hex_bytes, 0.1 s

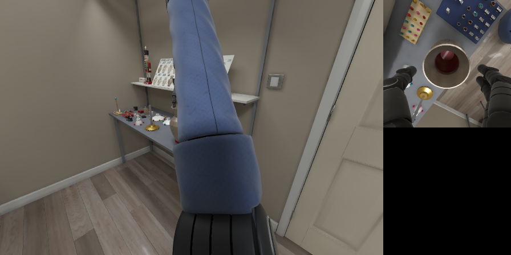R -77 228 1009, 0 100 1, -24 1 -97, 141, tips 0 -83 177, 15 80 178, -15 82 178. Base. Head -72 22. Camera 1284, 0 39 92, 100 0 0

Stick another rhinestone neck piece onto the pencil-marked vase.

8208097F68008008001E380084C8008007CB8008007CF800800800800800800
